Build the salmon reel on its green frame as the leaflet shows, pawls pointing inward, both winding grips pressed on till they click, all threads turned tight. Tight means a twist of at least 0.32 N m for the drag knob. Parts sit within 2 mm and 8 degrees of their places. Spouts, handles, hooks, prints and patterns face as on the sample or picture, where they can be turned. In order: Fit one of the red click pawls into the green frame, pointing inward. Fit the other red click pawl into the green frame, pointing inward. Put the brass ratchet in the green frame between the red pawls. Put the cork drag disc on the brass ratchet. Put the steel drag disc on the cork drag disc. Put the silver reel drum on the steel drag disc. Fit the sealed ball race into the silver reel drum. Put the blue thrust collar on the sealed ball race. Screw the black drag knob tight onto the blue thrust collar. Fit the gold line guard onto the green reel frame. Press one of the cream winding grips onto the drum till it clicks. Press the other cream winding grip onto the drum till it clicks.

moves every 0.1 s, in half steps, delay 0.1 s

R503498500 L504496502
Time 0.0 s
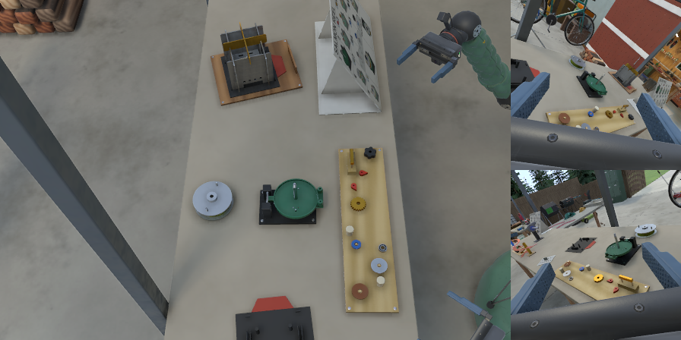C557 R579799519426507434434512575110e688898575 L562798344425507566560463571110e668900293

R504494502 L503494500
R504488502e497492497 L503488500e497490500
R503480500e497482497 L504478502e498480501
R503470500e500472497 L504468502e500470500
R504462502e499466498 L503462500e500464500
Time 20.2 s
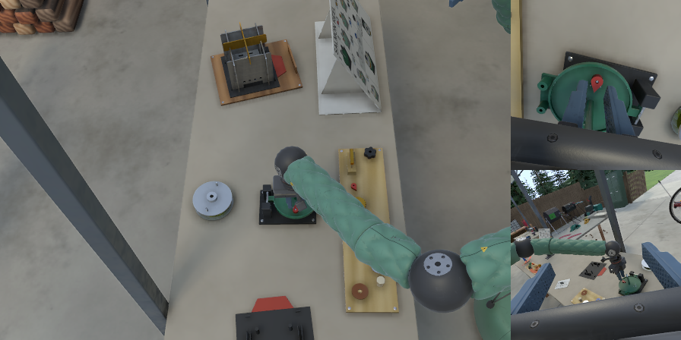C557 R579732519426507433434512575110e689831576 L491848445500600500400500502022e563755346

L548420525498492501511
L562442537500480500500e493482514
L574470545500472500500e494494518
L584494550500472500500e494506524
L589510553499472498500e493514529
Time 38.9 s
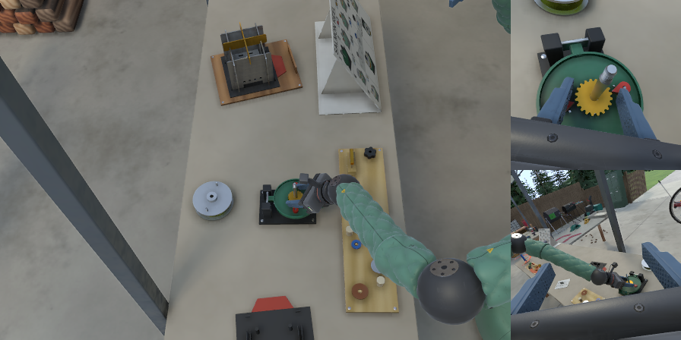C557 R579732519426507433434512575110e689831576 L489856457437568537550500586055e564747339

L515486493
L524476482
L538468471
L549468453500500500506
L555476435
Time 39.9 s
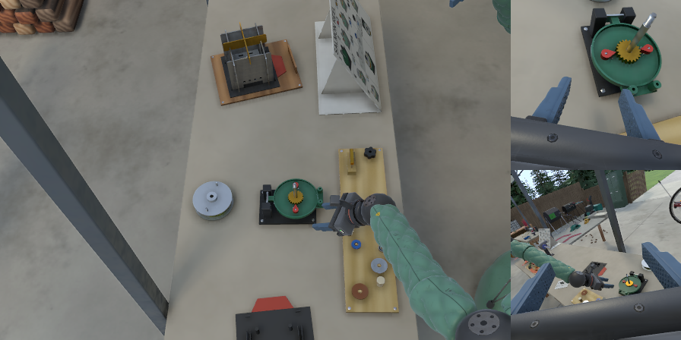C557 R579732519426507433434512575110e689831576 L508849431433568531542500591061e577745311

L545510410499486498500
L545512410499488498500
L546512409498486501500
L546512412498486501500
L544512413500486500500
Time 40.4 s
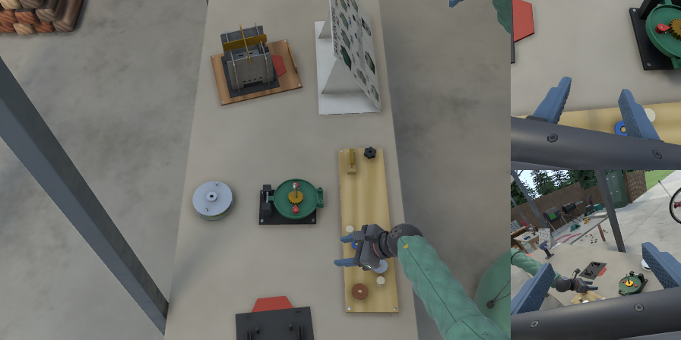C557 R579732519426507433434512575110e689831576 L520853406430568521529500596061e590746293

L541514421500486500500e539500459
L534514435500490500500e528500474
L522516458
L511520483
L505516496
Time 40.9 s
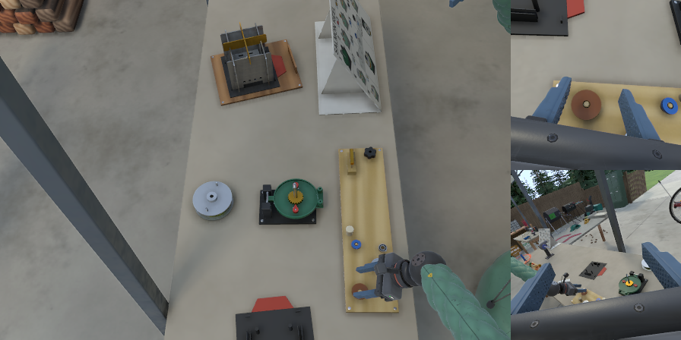C557 R579732519426507434434512575110e689832576 L529857387428568514520500598061e602747281

hold
hold
hold
hold
hold
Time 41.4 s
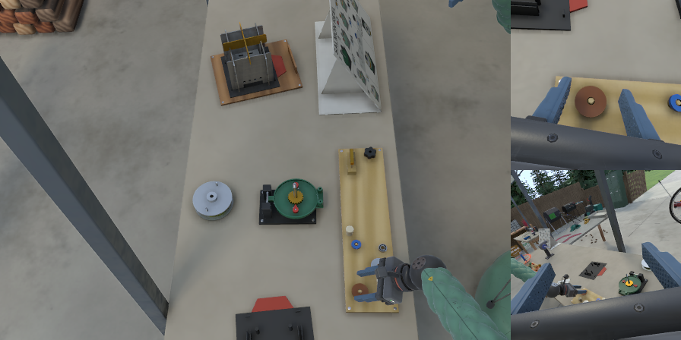C557 R579732519426507433434512575110e688832576 L530860386428568514520500598061e602747281

L501510502
L501524502
L501526502
L501520502
L503512500
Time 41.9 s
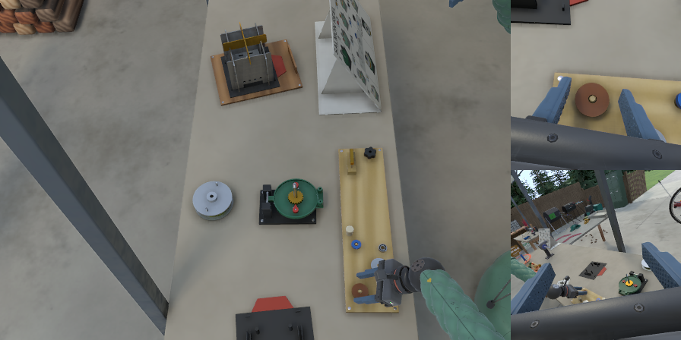C557 R579732519426507433434512575110e688832576 L529864386428568514520500598061e600749283

hold
hold
L503496500500500500479
hold
hold
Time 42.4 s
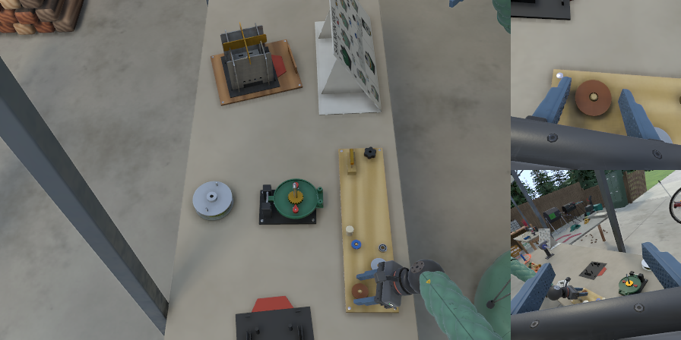C557 R579732519426507433434512575110e688832576 L530866386428568514520500598061e600750284

hold
L501494502
L501482502
L500466506
L491450521
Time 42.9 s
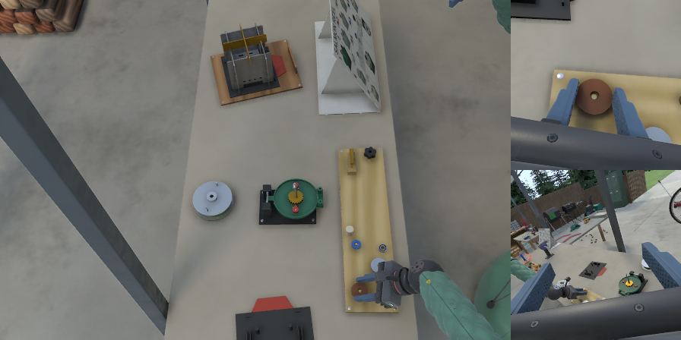C557 R579733519426507433434512575110e688832576 L530865386429568514520500598043e600750283

L483442538
L469442563e454486544
L456446579e438486563
L453456587498498501500e433490569
L451460591e431494579
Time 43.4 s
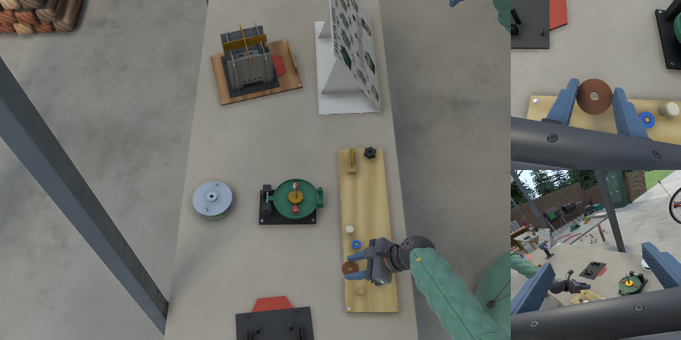C557 R579732519426507434434512575110e689831576 L522852398428568514520500598043e594745289

L451462591e433494582
L453462590e437492584
L453462590e440490587
L453462590
L453464590
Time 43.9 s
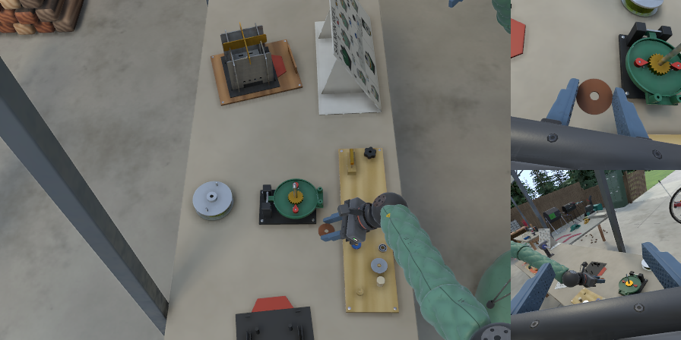C557 R579732519426507433434512575110e689831576 L508842423428568513519500598043e578743309

L451462591
L453462590
L454466586500498500500
L458472577e464492588
L468484561
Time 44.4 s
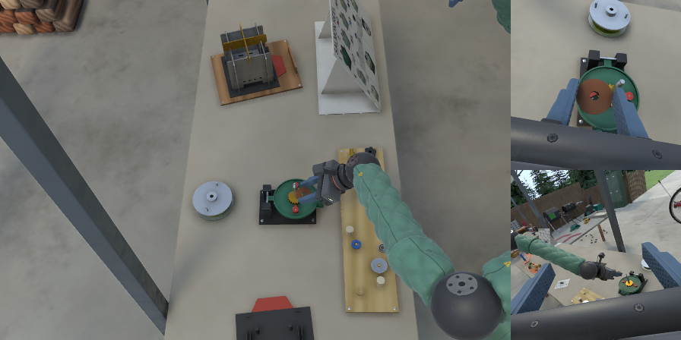C557 R579733519426507434434512575110e689831576 L494833448428568513518500598043e566740331

L484500534
L496512511
L503512500
hold
hold
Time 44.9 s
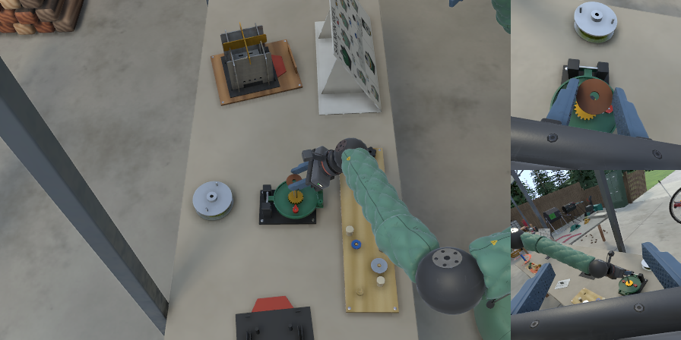C557 R579732519426507433434512575110e688832576 L489834457428568513518501598043e563740340

hold
L503506497
L503516497
L503522497
L503528497
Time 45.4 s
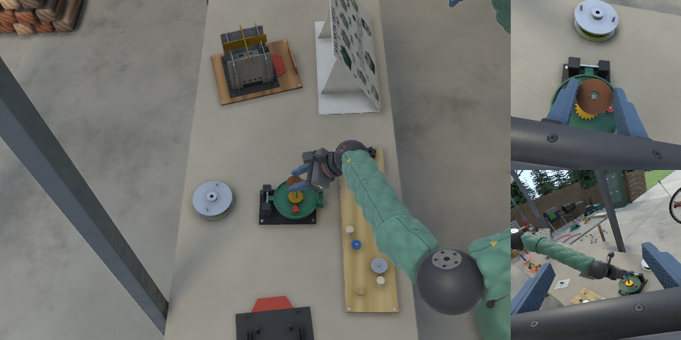C557 R579732519426507434434512575110e688832576 L489836456428568513518500598043e563741341

L502536499
L503544500
L503552500
L503550500e496534527
L503538500e497524524
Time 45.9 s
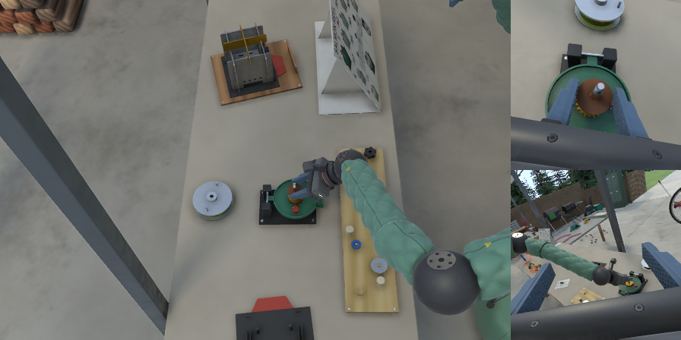C557 R579732519426507434434512575110e688832576 L489848456428568513518500598043e563748343

L503520500e495518525
L504510499
hold
hold
hold
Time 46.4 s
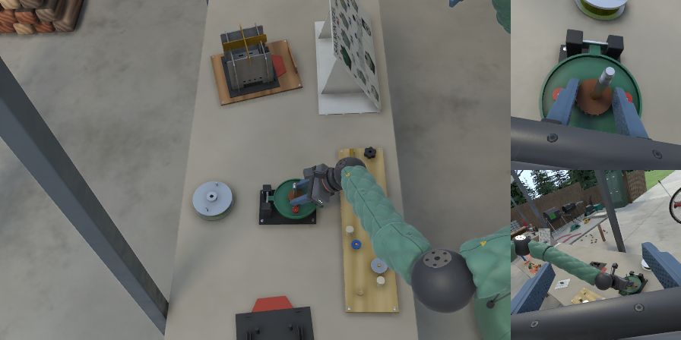C557 R579732519426507433434512575110e689831576 L489854456428568513518500598043e563751345

L502496499500500500510
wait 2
L503496500
L508492501
L519482497
L534474487
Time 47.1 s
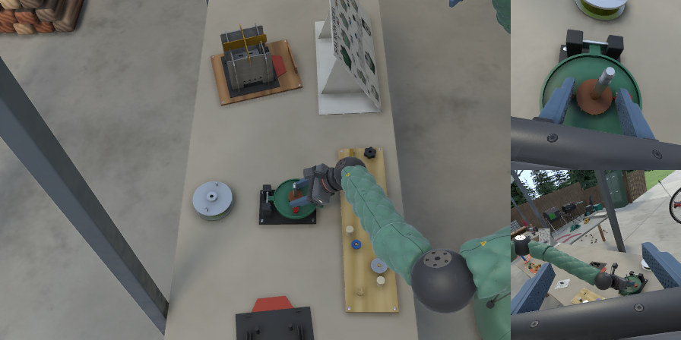C557 R579732519426507433434512575110e689831576 L490854456428568513518500598053e563751345

L551472473
L566476455500498500497
L575486440500492500500
L577498427500490500500e522504448
L578506422500490500500e525504445
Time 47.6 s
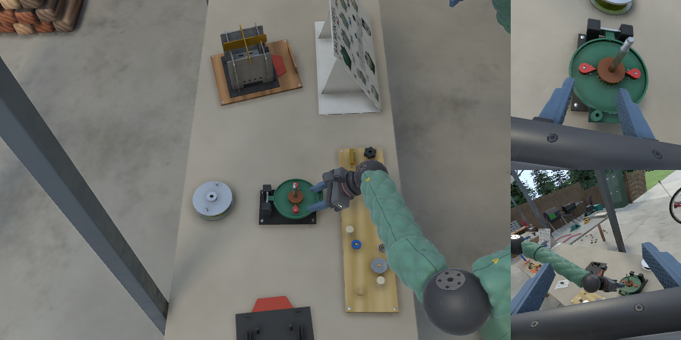C557 R579732519426507433434512575110e689831576 L504849447428568511515500599050e567749332

L576508420500490500500e529510441
L575510421499490498500e529510447
L578510422499490498500e530506446
L575508424502490499500
L576510423500490500500
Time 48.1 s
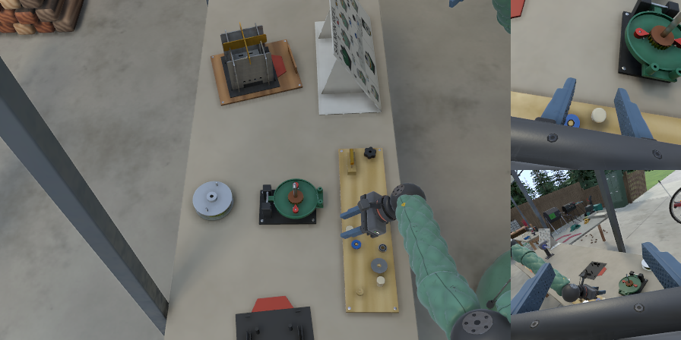C557 R579732519426507433434512575110e689831576 L525851425427569504506500600050e576750314

L575510421499488498500
L567516431499490498500
L553524448500494500500e522512474
L535530468e508508491
L515528487e496512508
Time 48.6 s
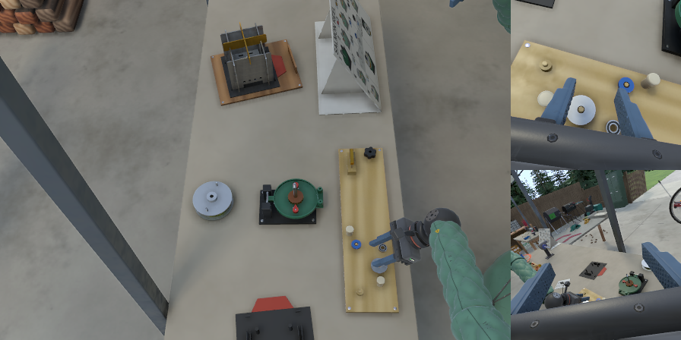C557 R579732519426507433434512575110e689832576 L543856405428569499498500600050e587752299

L503518500
L503508503
L503498500
hold
hold
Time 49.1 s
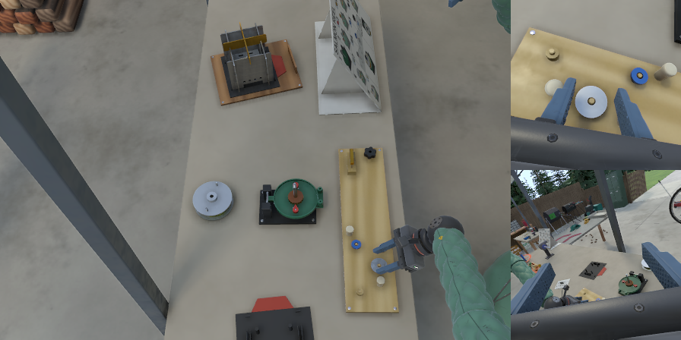C557 R579733519426507433434512575110e689831576 L544861403428569498497500600050e587754299

L503508500
L504520502
L504522502
L503516500
L503510500
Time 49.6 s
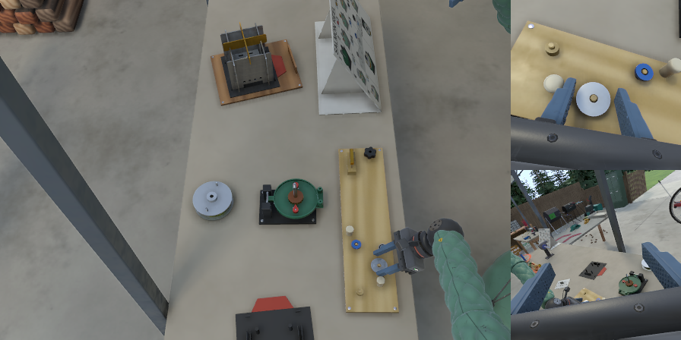C557 R579732519426507433434512575110e689831576 L545865403428569498497500600050e586756300

hold
L504498502
L504498502500500500488
hold
L501496502
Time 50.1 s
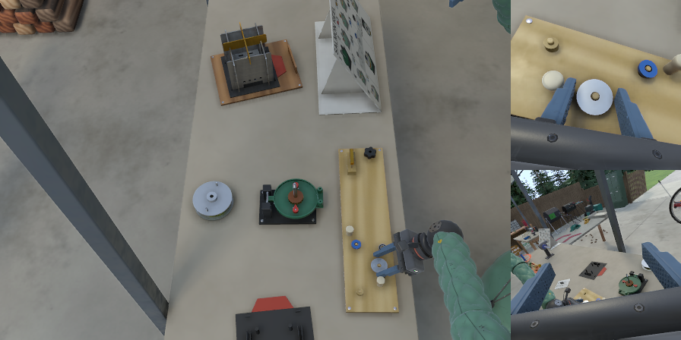C557 R579732519426507433434512575110e689831576 L545867403428569498497500600050e586757300

hold
hold
hold
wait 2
L503494500500500500492
L503484500
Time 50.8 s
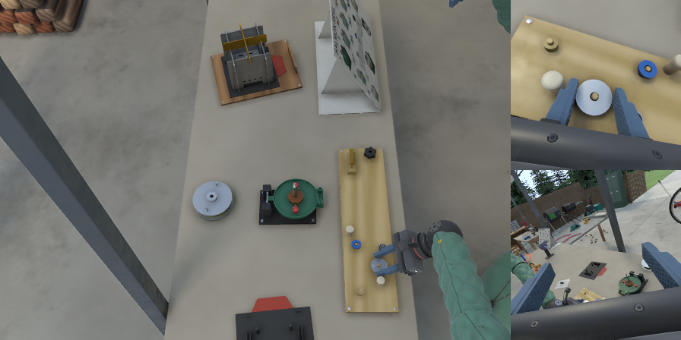C557 R579732519426507433434512575110e689831576 L545867403428569498497500600044e586757300

L500470503
L489452515
L475442526
L457442542e470476536
L441448557498500501500e459476548
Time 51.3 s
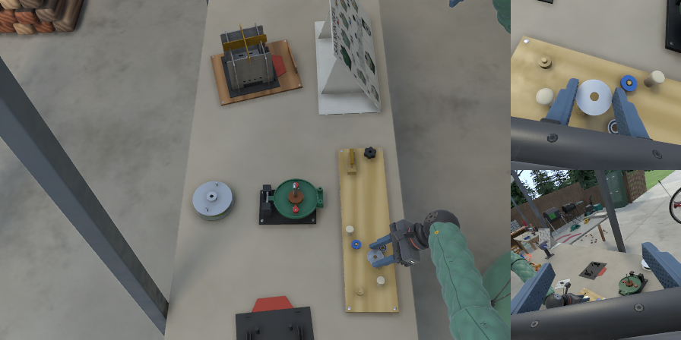C557 R579732519426507434434512575110e689831576 L542858406428569499497499600044e586753300

L435454565e457484557
L432460568500502500500e456484563
L432462568
L432462568
L430460569
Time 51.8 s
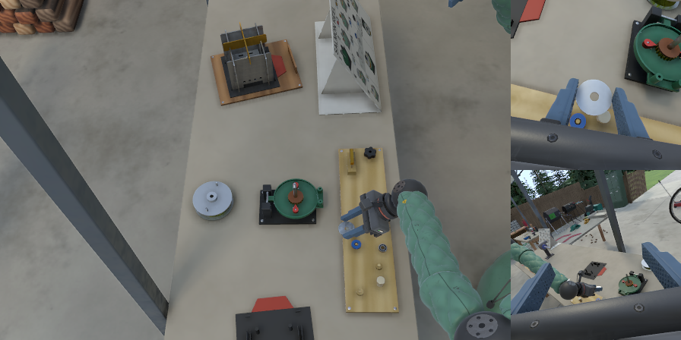C557 R579733519426507433434512575110e688832576 L521846425428569499498500600044e576748313

L432462568
L433464567500502500500e464488575
L430462569e465486576
L430460569e468488577
L436466564498502501500e472494573
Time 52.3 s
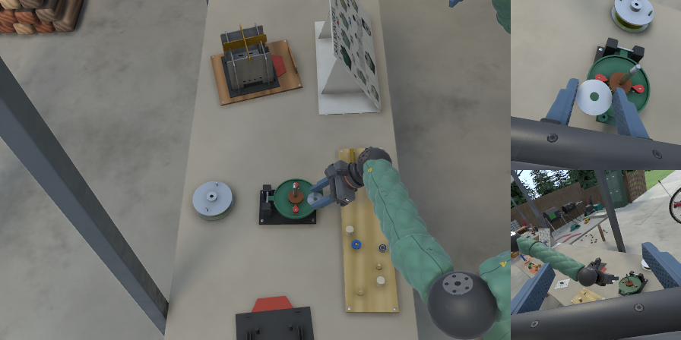C557 R579732519426507434434512575110e688831576 L501836444428570499499500600044e567744331

L444474558e476496570
L455484546501502502500
L475500523
L494512505
L504512499
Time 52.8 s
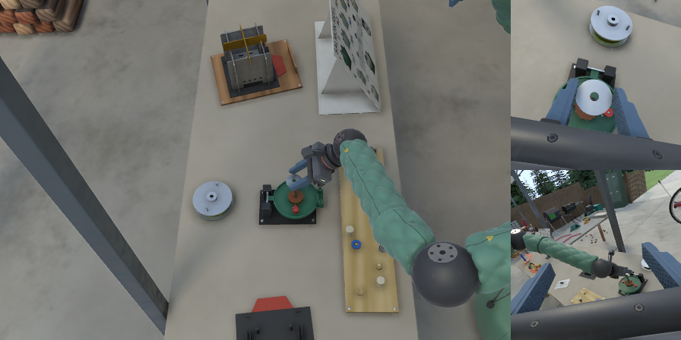C557 R579733519426507433434512575110e688832576 L489833456428569500500500600044e562742344

hold
hold
hold
L503506500
L503514500
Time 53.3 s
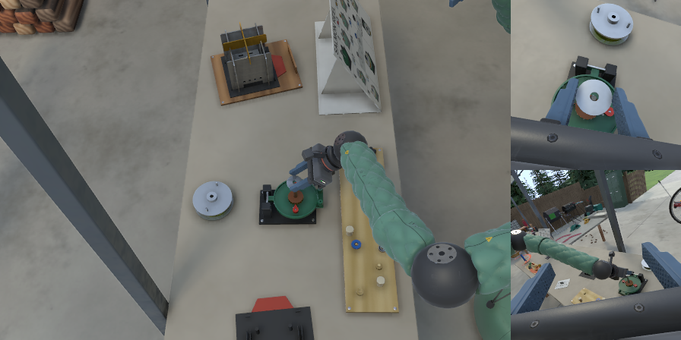C557 R579732519426507434434512575110e688832576 L489835456428569500501500600044e562743345

L503522500
L503526500
L502534499
L502538499
L503546500
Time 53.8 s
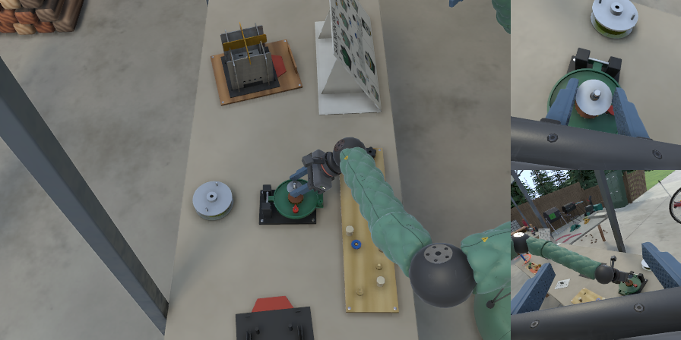C557 R579732519426507433434512575110e688832576 L489843456428569500501500600044e562747346

L503548500e496528529
L503534500
L504520499
L504508499
hold
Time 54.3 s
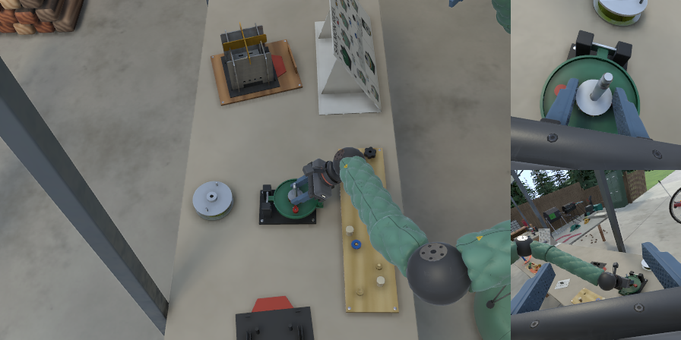C557 R579733519426507433434512575110e688831576 L489854456428569500501500600044e562753349

hold
L502496499500500500510
hold
hold
hold
L503490500
